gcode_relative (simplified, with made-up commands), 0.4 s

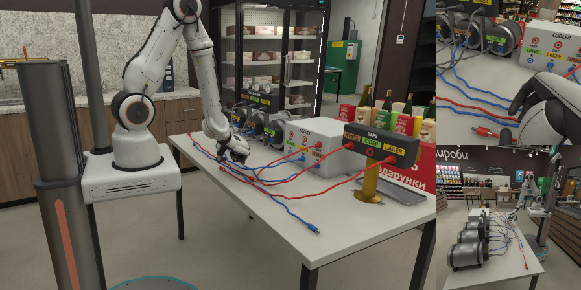R 461 224 868, -7 46 -88, 99 17 1, 15, tips 24 41 155, 24 92 157, 9 62 105, -14 57 94, -30 55 84. Base. Camera 44 -959 1362, 28 91 -32, 95 -30 -1

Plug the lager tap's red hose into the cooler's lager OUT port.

G91 G1 X-2.3 Y0.4 Z-26.2 A0.3 B0.6 C3.7 S14.7
